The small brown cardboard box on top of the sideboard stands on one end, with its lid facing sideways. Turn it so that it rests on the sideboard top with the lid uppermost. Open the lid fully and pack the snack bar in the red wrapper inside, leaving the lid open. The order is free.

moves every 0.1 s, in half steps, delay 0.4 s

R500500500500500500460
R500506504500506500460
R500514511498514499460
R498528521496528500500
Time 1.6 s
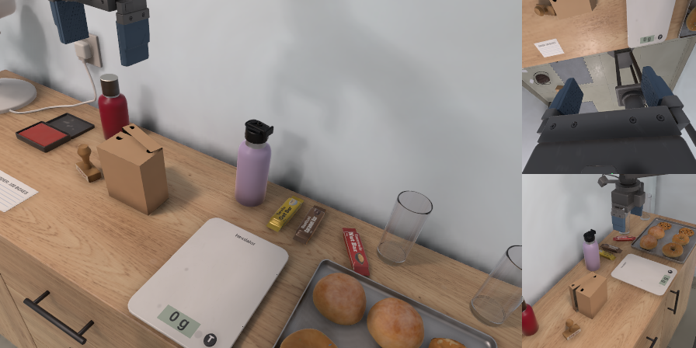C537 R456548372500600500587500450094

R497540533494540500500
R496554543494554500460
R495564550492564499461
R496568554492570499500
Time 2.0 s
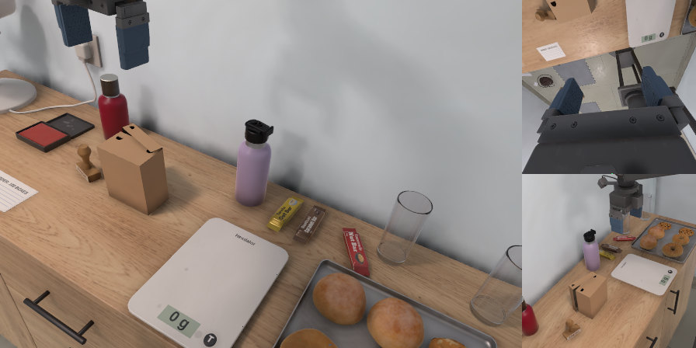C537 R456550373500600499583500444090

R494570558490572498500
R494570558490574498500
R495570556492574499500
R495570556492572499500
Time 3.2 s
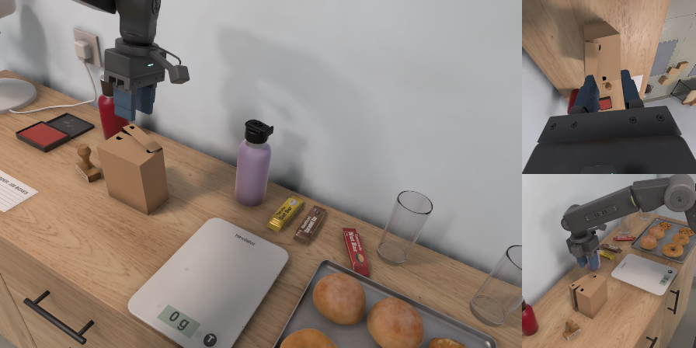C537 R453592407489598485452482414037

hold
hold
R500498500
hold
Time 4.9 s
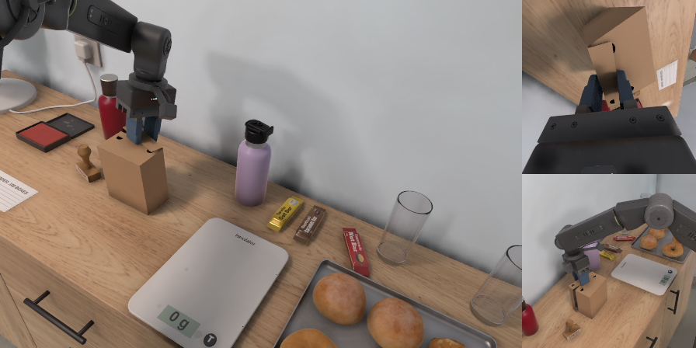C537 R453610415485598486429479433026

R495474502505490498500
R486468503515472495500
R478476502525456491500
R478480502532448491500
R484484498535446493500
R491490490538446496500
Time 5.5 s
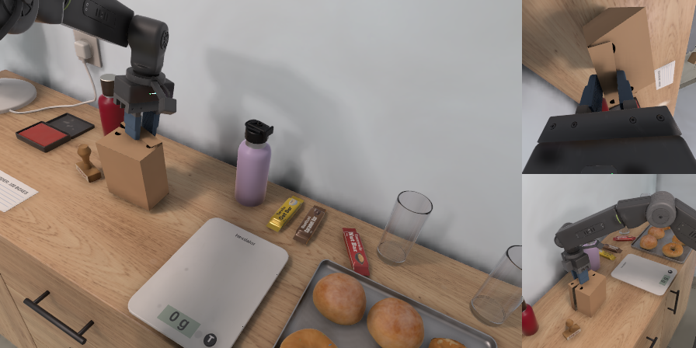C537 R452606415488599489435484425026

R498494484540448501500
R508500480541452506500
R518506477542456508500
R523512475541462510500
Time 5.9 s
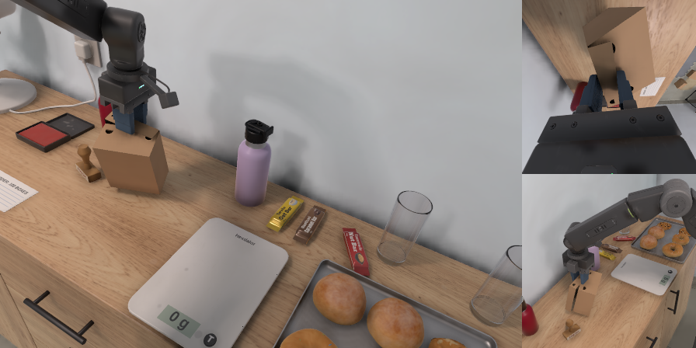C537 R448603415494599508464506407026

R525512475539468511500
R523514475537472510500
R526518474538478513500
R526526472538482517500
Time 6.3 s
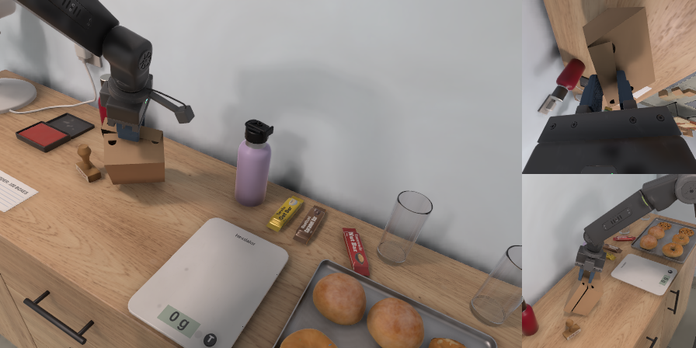C537 R450603410482592534496534406026

R527530470539486520500
R529540466547488523500
R530550462552490527500
R527554464552496527500
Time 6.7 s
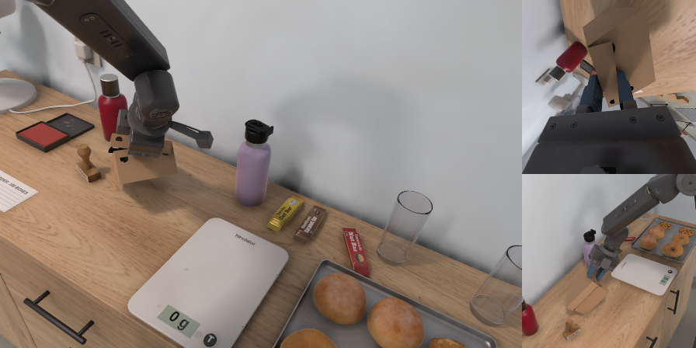C537 R456607404467578553507559419026

R523550468545498522500
R516540476535500516500
R509526484522500511500
R504512491510500506500
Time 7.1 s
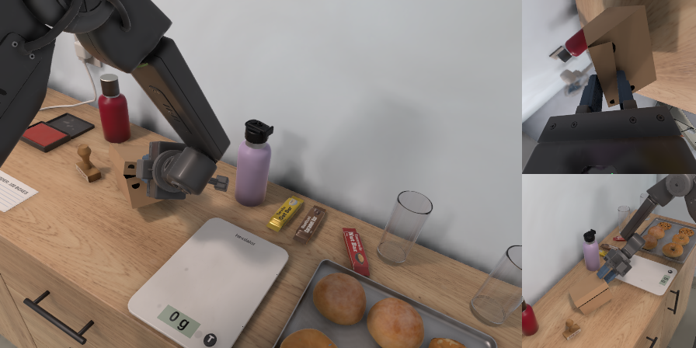C537 R462616397450548572499583444026

hold
R500502500
hold
hold
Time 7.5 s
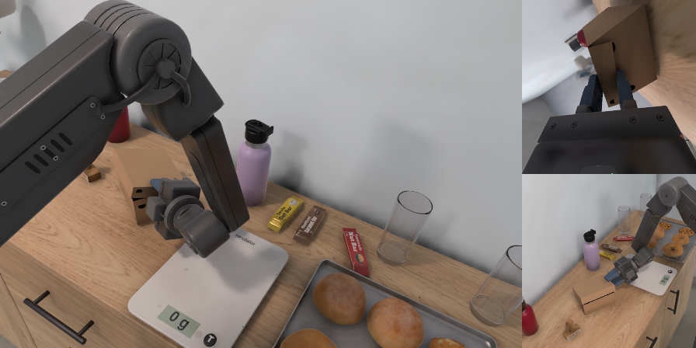C537 R465624392446525580489592464026

R501504503497500503500
R503506503494500509500
R502502501490500515500
R500492500484500524500
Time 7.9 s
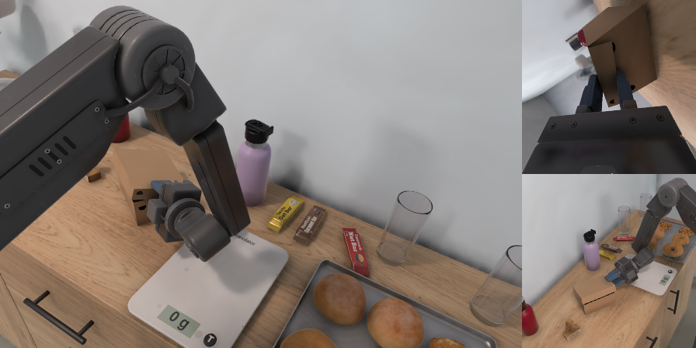C537 R465624392446525580489592464026

R500484500478500534500
R502480501473500545500
R504476501468500554500
R507474503465500559500
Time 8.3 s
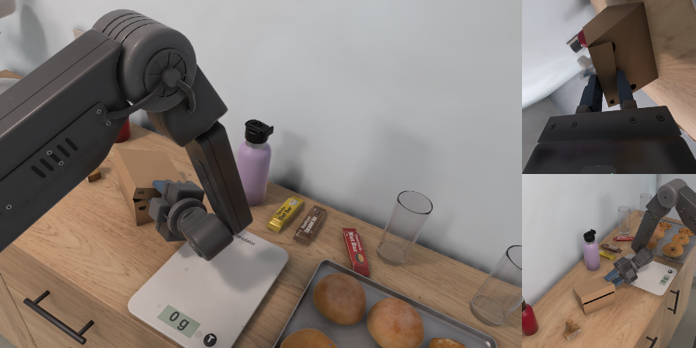C537 R465624392444525579482589459026

R511476504465500561500
R516478509465500561500
R518482509463500561500
R520484510463500561500
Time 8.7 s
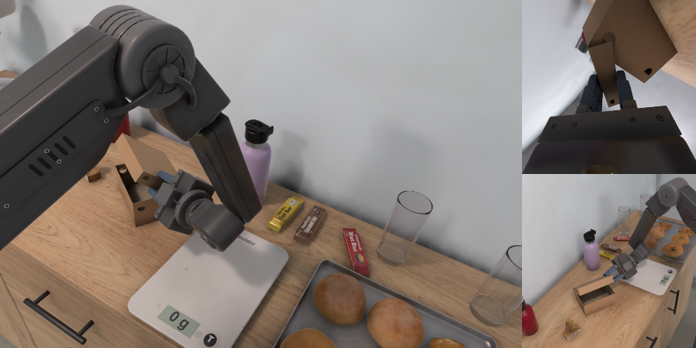C537 R466619393437520575455569443026

R522490511462500562500
R523494513464500563500
R525498514465500561500
R523502513466498558500
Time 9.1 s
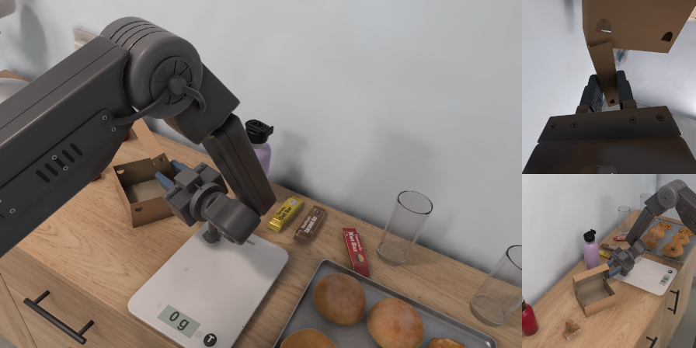C537 R470614395430507571432522430026

R518504509473500547500
R512506507480500533500
R507504503489500517500
R502504501
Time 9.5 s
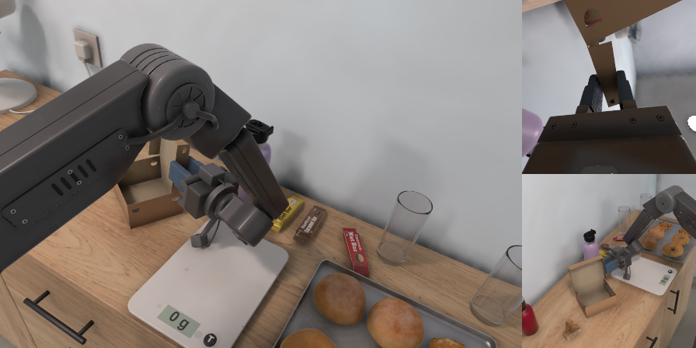C537 R475612398429493570433474430026

hold
hold
R500502500498500499521
hold
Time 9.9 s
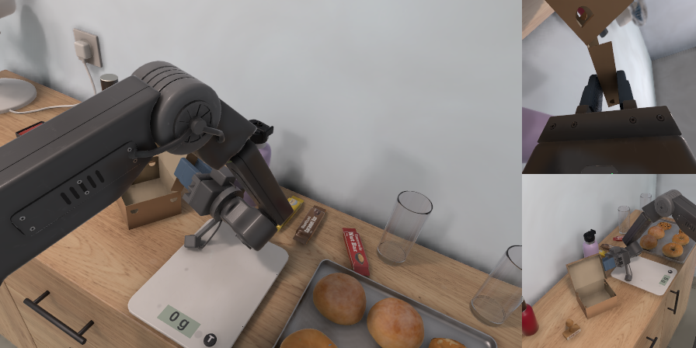C537 R477613399431489571438458433026

hold
hold
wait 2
R503500493
R510500480
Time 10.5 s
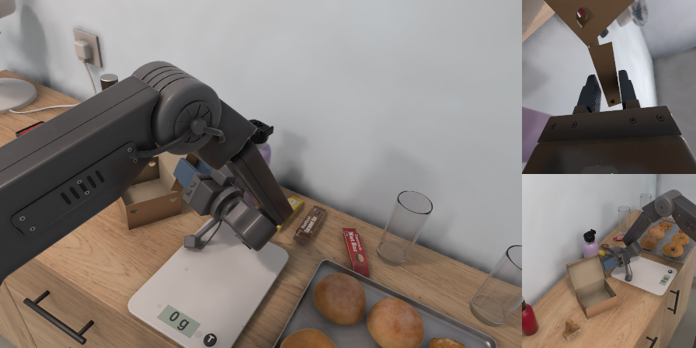C537 R477613399431489571438458434040

R521502470503496488500
R531504465505486465500
R541504467506478447500
R548504472510472437500
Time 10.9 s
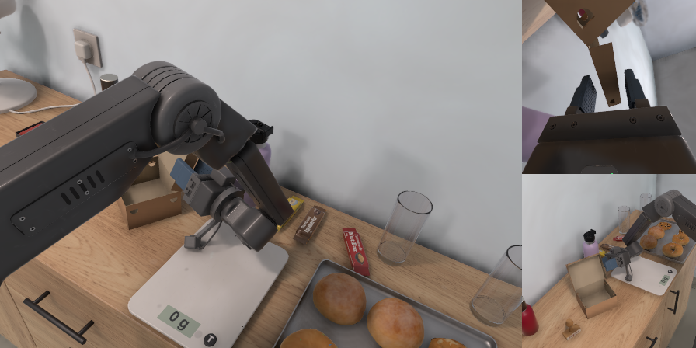C537 R478613398431490571438458434047

R553506476512470434500
R556506479514466432500
R557506482515464435500
R559504483516460438500
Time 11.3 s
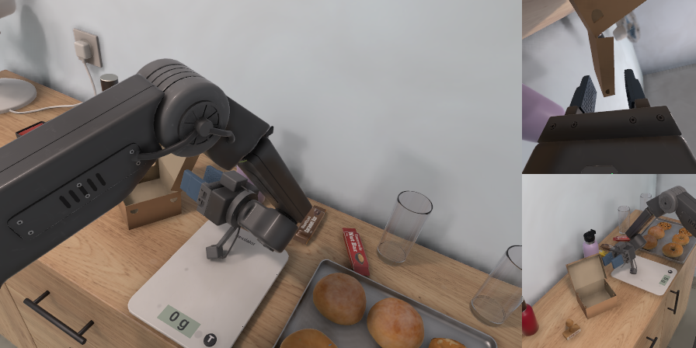C537 R484614392424503565437474427047

R559506483516458439500
R560506485516456439500
R562506486515454441500
R564506487514452443500
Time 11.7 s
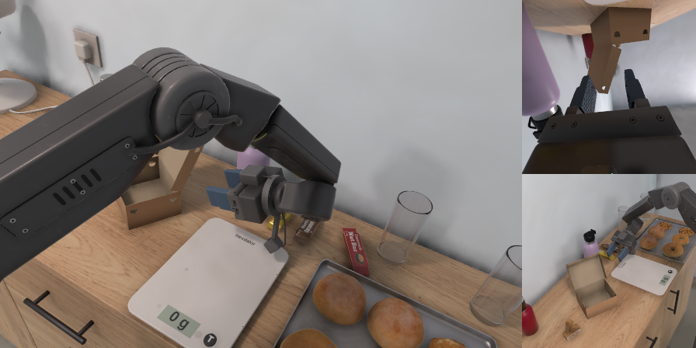C537 R497615386420540545457514411047

R564508487513450445500
R564508487513448447500
R565508487512446449500
R566506490509444450500
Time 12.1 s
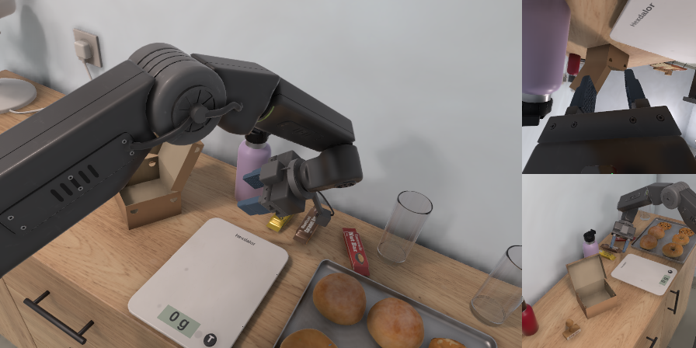C537 R509616384431566529493534406047

R566508490507444451500
R566508490505442450500
R568508491502440451500
R568508493501440455500
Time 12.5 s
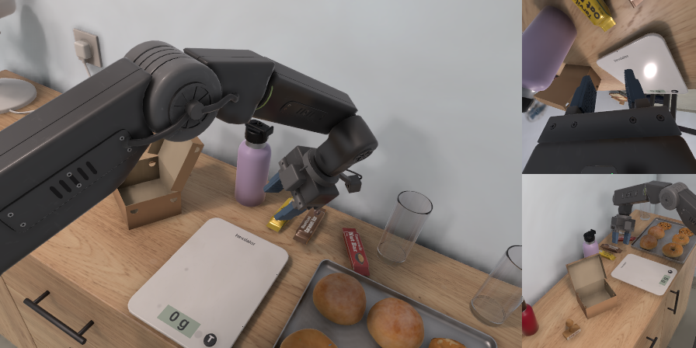C537 R523617381453587514542536417047

R569512493498440456500
R570516491494440455500
R569522493493444458500
R565530494493452465500
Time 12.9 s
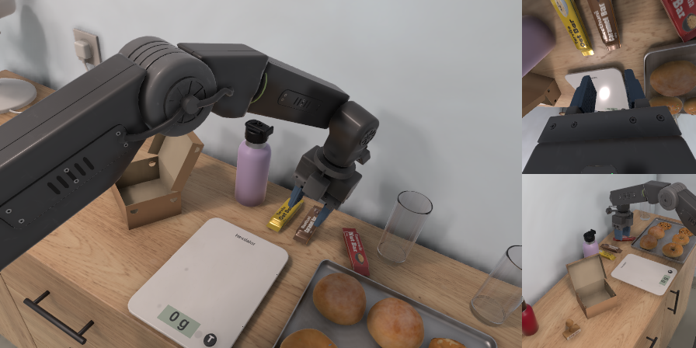C537 R537619379484599503583515446047

R552536495494466476500
R534536496498484488500
R516528498500496496500
R505516498
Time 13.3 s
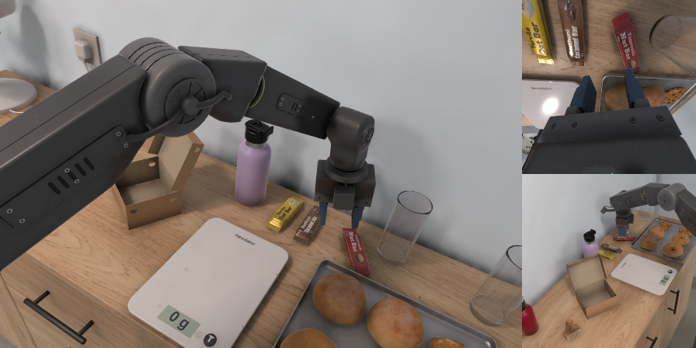C537 R552622377515599500598485486047

hold
hold
hold
R504514501
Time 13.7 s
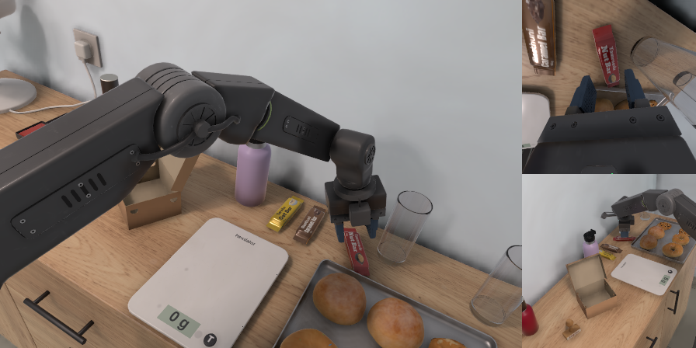C537 R560629376526597501596474503047

R508530501
R511540500
R513540501
R510534502
R506526500500500500497
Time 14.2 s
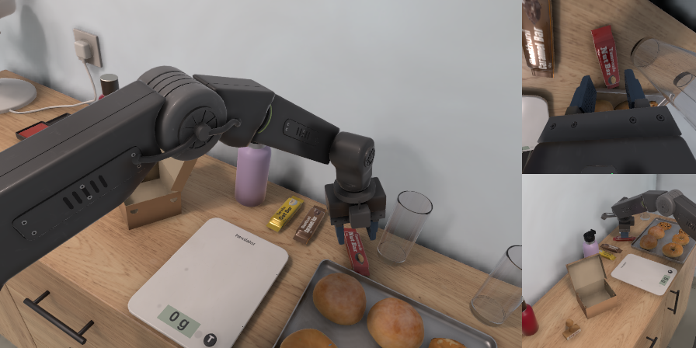C537 R560630377526596501596474502047

R503514499500500500496
hold
R500500500
hold
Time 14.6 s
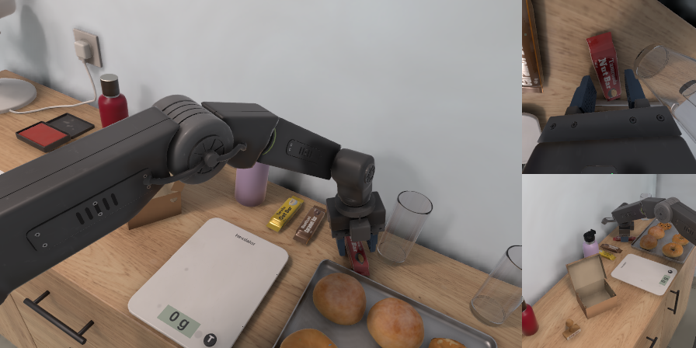C537 R563638377526597501596474502047

R499500502500500500497
hold
R500500500500500500497
hold
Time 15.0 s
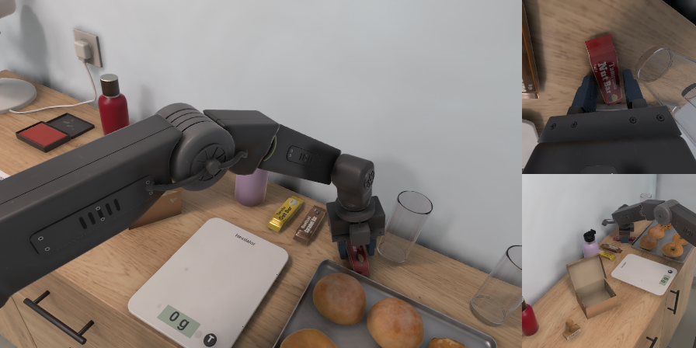C537 R563640377526597501596474502043

R500500500500500500497
R500500500
R500500500500500500497
hold
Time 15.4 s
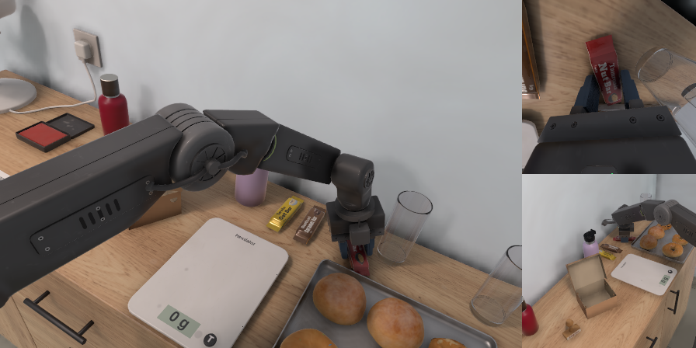C537 R563640377526597501596474502037

hold
R499498502
R495484507
R491466512
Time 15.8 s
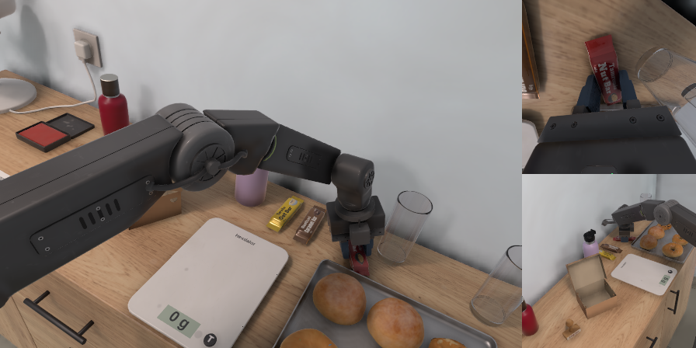C537 R563640377526597501596474502032

R483440510
R472420506
R456404502501496503500
R437400501500492504500
R420404500500490506500
R405414501499488508500
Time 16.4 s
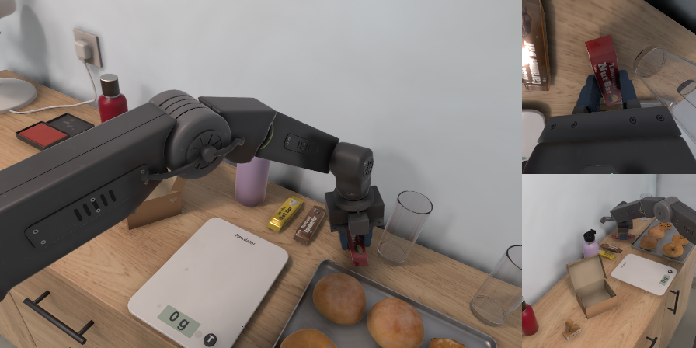C537 R561633378526597501596474502032

R393428503499486508500
R386440504501484509500
R380452504500482511500
R377462505498482510500
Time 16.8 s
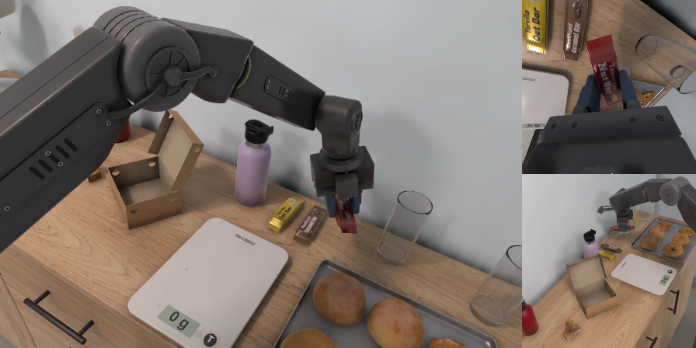C537 R546611379523597503597477508032

R374474508498482510500
R371482511498482510500
R370490513496482511500
R369498514496482511500
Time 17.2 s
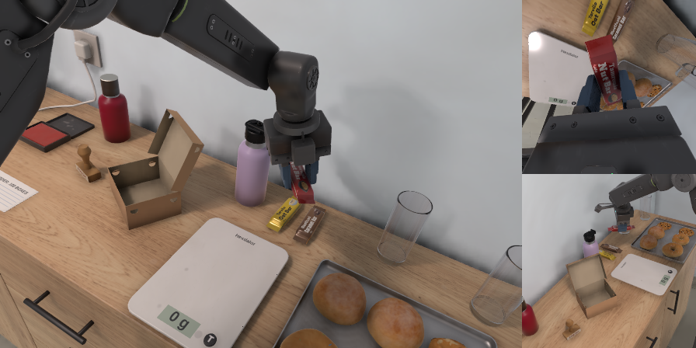C537 R525599379518598505597482518032

R370508517496482509500
R373516520496482509500
R377528528494484509500
R381540534494484509500
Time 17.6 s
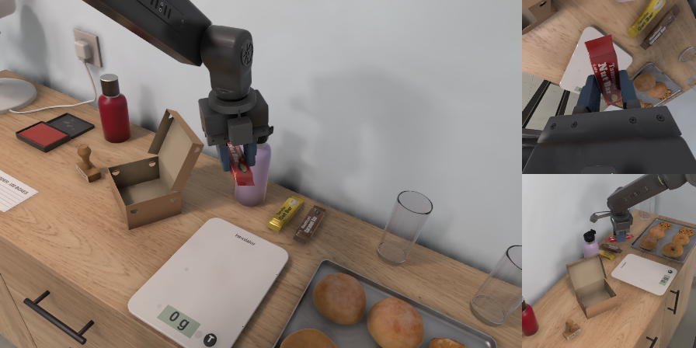C537 R495595382510599505594489532032

R394556544495486507500
R413568551498488506500
R444576559499492504500
R473576558
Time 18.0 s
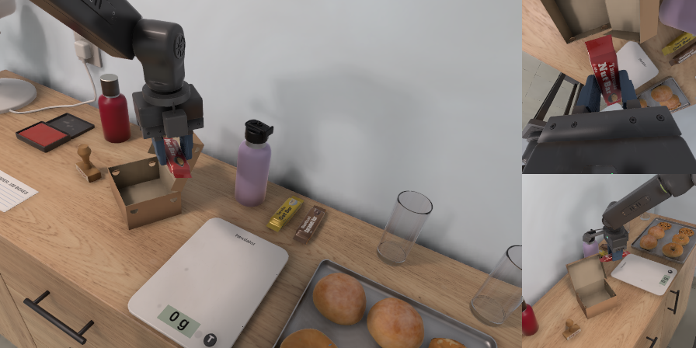C537 R471598386504600503590495543032

R494560547
R503540531
R505520515
R502506505
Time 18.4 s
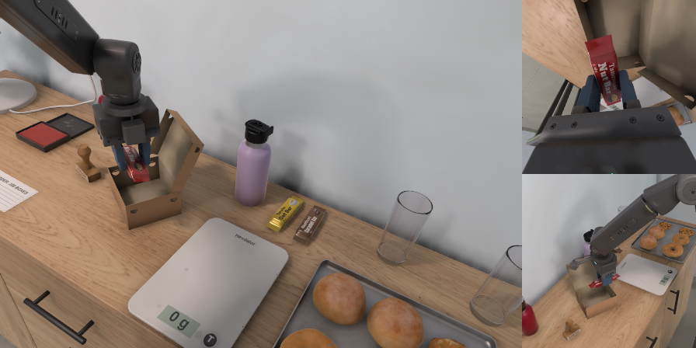C537 R452613397501600500586500551032

hold
hold
R507514503504500495500
R512530507506500491500
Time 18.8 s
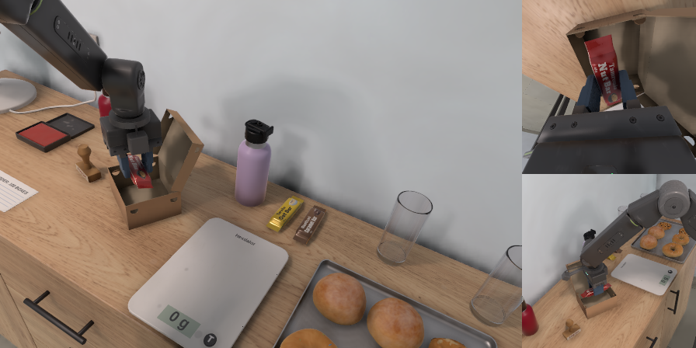C537 R452620403500600500586500551032

R509550504504500489500
R506560502506500490500
R504560501506500491500
R501550503505500493500
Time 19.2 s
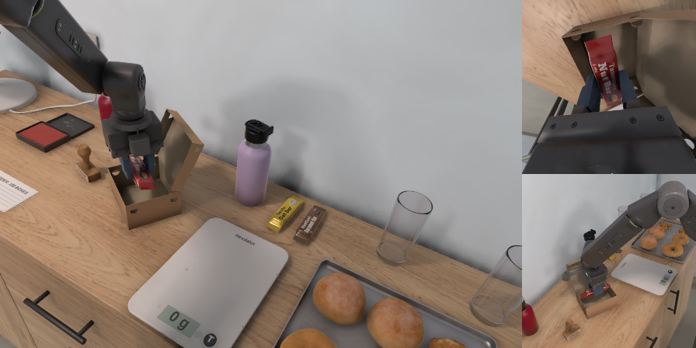C537 R453622403502600502586497551032

R500538500
R502526501501498498509
R502512501
hold
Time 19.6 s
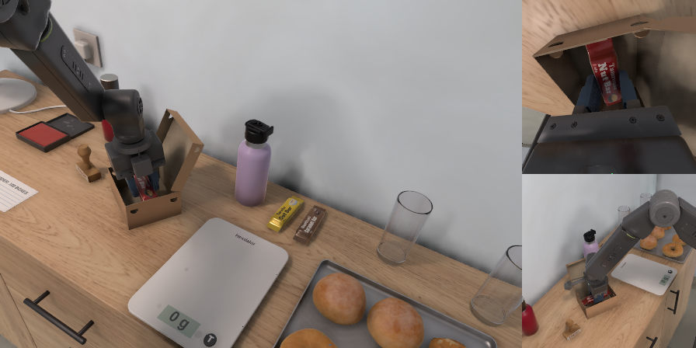C537 R455634404509599505586489550032

R500500500
hold
hold
R500498500
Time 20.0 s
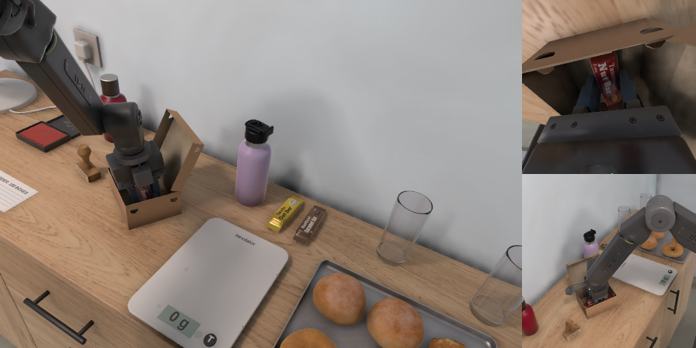C537 R455639404510599506585488551033

R498484499
R498464499
R496438499
R495414496500502500540
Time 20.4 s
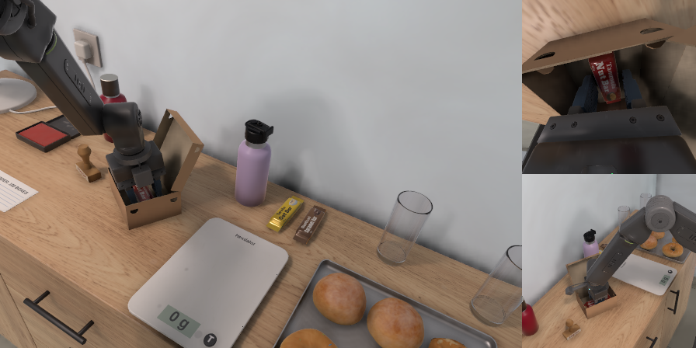C537 R455639404510599506585488551041

R488396493499502504540
R479390487494500509540
R475398486493500512540
R475412486493500512540
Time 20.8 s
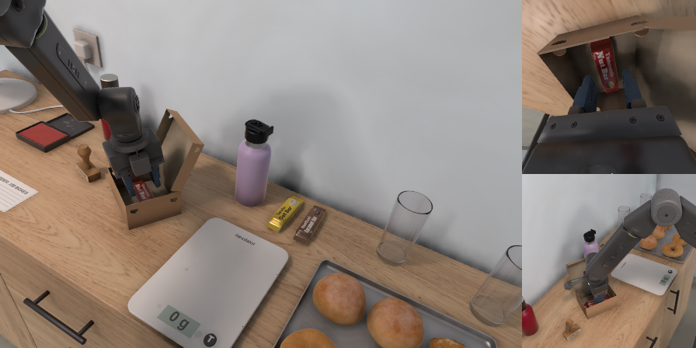C537 R454629404510599507585488551041

R480436490494500510540
R488458493495500507535
R495482496497500503500
R498494499
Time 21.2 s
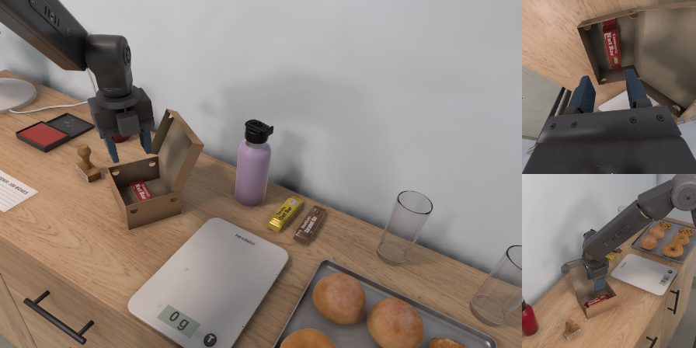C537 R450607401504600503586495550055

hold
hold
hold
hold
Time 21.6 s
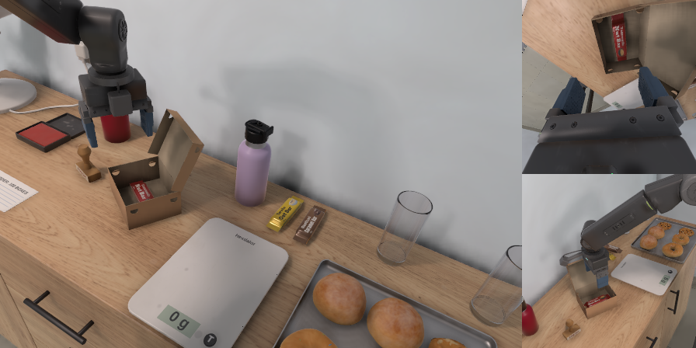C537 R448599400500600500586500551091

hold
hold
hold
hold
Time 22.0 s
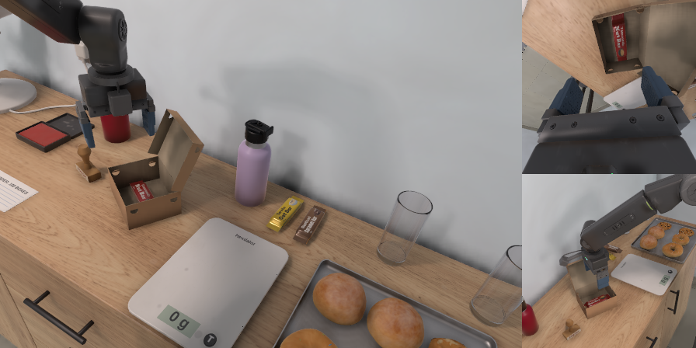C537 R448599400500600500586500551094

hold
hold
hold
hold
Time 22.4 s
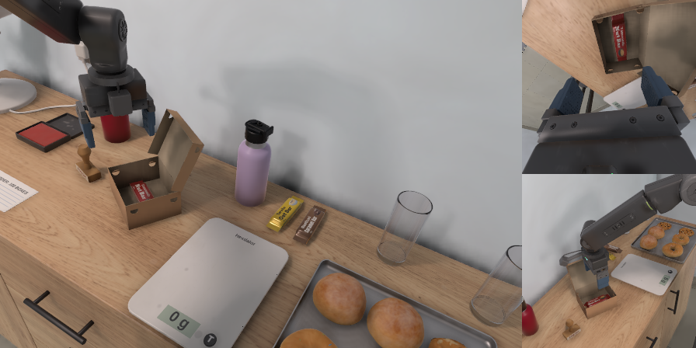C537 R448599400500600500586500551094

done
